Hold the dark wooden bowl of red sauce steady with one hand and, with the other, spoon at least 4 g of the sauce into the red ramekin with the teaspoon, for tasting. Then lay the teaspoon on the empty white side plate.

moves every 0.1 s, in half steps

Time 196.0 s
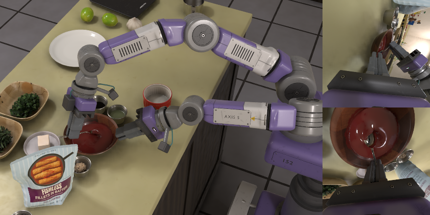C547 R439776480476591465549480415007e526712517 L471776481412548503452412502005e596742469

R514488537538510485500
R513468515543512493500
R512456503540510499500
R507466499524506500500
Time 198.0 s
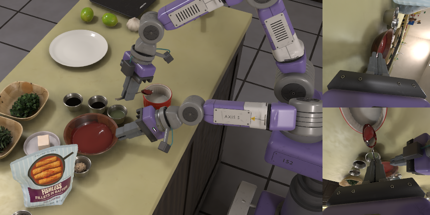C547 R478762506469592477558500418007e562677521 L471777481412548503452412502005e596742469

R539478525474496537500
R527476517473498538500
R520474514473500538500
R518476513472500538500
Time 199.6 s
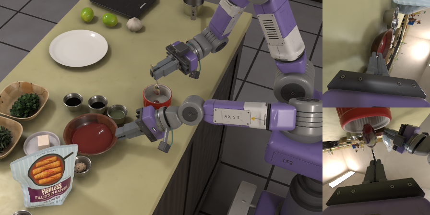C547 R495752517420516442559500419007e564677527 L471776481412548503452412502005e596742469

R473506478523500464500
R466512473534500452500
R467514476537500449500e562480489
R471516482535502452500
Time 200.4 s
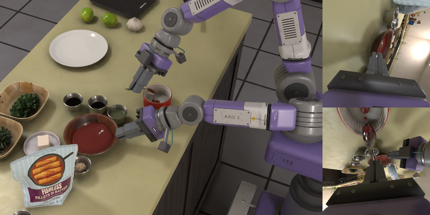C547 R481759507452581465559500419007e574672521 L471776481412548503452412502005e596742469

R464524472523504464500
R451526462523504464500
R439522452517506468500
R427510439503506484500
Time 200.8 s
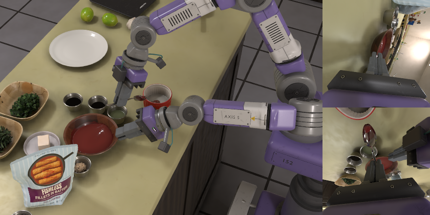C547 R469763497473594478556497417007e557679520 L471776481412548503452412502005e596742469

R417498431489504499500
R416490425480504506500
R414490425477504507500
R413490426476504509500
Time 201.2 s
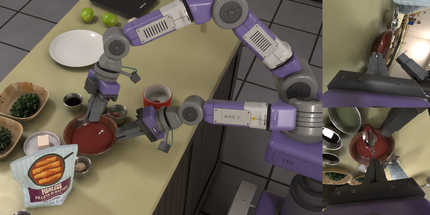C547 R451762481470589466554487417007e542690517 L471776481412548503452412502005e596742469

R416494430479504508500
R426508437481502507500
R442520449487502505500
R462524469
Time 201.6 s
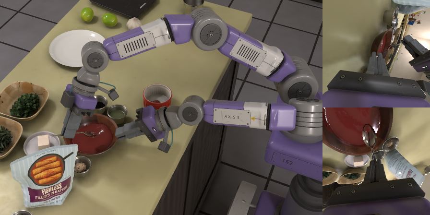C547 R437765468466583457553479418007e529705512 L471776481412548503452412502005e596742469

R481530489
R499544513500500500500
R510546527501500498500
R508526521
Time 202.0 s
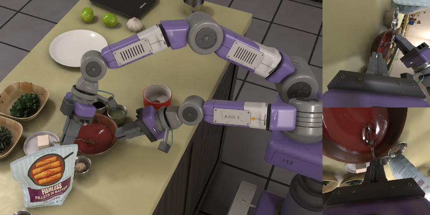C547 R436773470467584457553479418007e527708512 L471776481412548503452412502005e596742469

R507510523503500495500
R515514544510502483500
R521516560523504475500
R517502550532508479500
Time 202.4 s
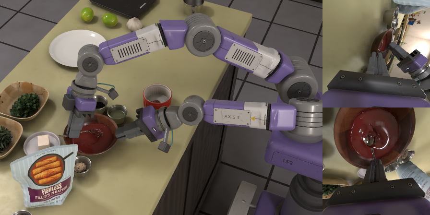C547 R439776480477592467549482414007e526710512 L471776481412548503452412502005e596742469

R512482530539510487500
R512462512543510493500
R510458502536508499500
R505474498520504500500
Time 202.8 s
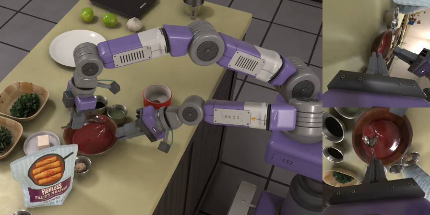C547 R441769483479598494542504410007e527709503 L471776481412548503452412502005e596742469

hold
hold
R500502500500500500500
hold
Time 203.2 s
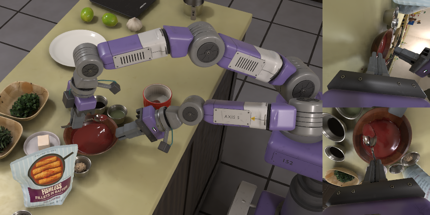C547 R442769483479598496542505409007e527709502 L471776481412548503452412502005e596742469

hold
hold
R515496507499498497500
R533492520498494495500
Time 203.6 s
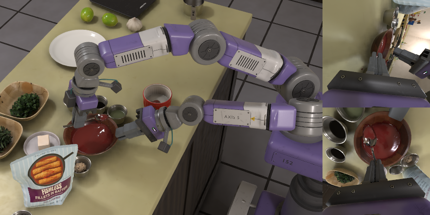C547 R444768484480598495543504410007e528708502 L470776481412548503452412502005e596742469

R556488535496492494500
R577488547494488493500
R591490556495486497500
R598494559497486503500
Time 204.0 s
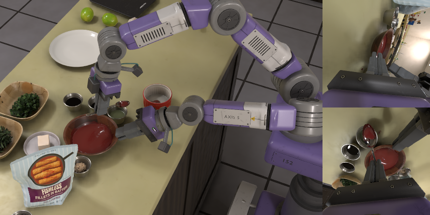C547 R461766495482598490551500414007e540691512 L471777481412548503452412502005e596742469

R598492559494488508500
R592488554488488516500
R576482544479490526500
R559476534472494536500
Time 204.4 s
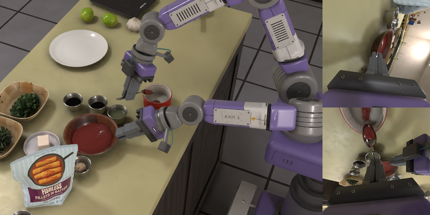C547 R479762506467591476558499418007e562676521 L471777481412548503452412502004e596742469

R541474526473496540500
R526474519473498538500
R518476513474500537500
R519478511472500538500
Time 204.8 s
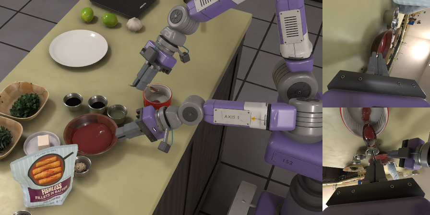C547 R485757510443572459558499419007e577671523 L471776481412548503452412502005e596742469

R522480515471498539500
R523480517472498542500
R526482519470500546500
R531486523466500550500
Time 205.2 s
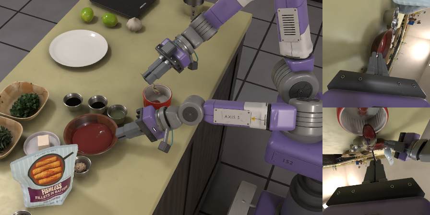C547 R491753514426538445559499419007e579671527 L471776481412548503452412502005e596742469

R528488526469500547500
R523492522476502537500
R516498512485500524500
R507498503
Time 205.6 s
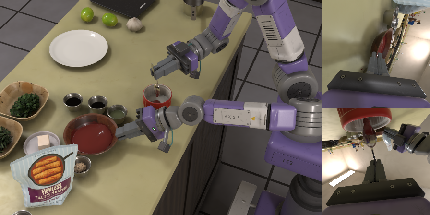C547 R496752518419511442558500419007e563677526 L471776481412548503452412502005e596742469

R503500499497498503500
R501500498
R492502494506500492500
R482502487514500480500
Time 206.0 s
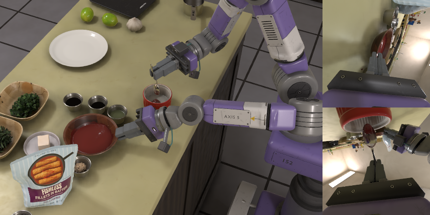C547 R495752517420515442558500419007e563677526 L470776481412548503452412502004e596742469

R474504479523500464500
R468512474533500453500e586470496
R467514476536500451500e558480489
R470518484534500454500
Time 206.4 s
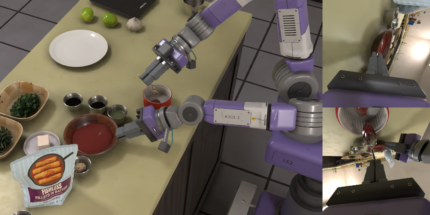C547 R488754512432553450559499419007e579671525 L471776481412548503452412502004e596742469

R474518486531502457500
R473520483527502460500
R470522479526502463500
R469524477526502463500
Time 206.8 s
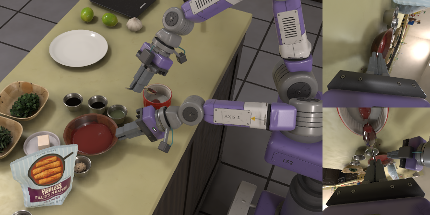C547 R482759507451580464559500419007e575672523 L471776481412548503452412502004e596742469

R462526472526504463500
R450528461524504463500
R436522448517506468500
R423510438501506483500
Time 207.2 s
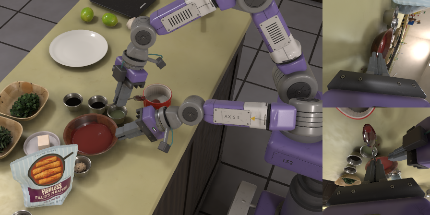C547 R469763497472594478556497417007e557679520 L470776481412548503452412502004e596742469

R417498431488504497500
R415490427480504504500
R414488425479504508500
R414490425478504510500
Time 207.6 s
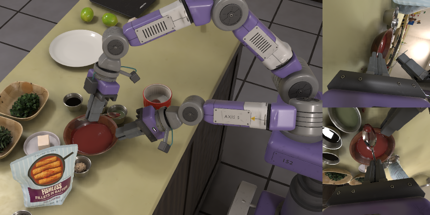C547 R451762480470589466554487417007e541690515 L471776481412548503452412502004e596742469

R418496429478504510500
R428508438481504507500
R441520451487502505500
R462524469
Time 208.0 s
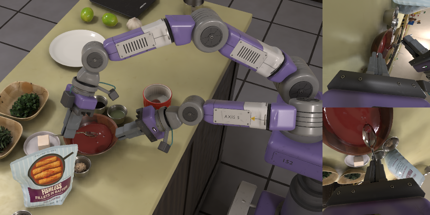C547 R436765468466583457553479418007e530704510 L471776481412548503452412502004e596742469

R481530489
R499542513500500500500
R508546526501500498500
R508526521
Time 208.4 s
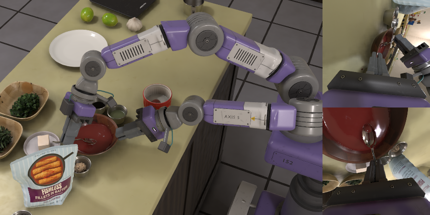C547 R436773470466584457553479418007e527708510 L471776481412548503452412502004e596742469

R508512521503500493500
R516514547513502482500
R520516562522504477500
R517502550531508481500
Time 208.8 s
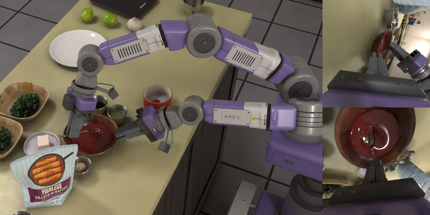C547 R439776480476592467549482414007e527709511 L471776481412548503452412502004e596742469

R512484530539510487500
R512462512543510493500
R510458502537508497500
R505474498520504500500
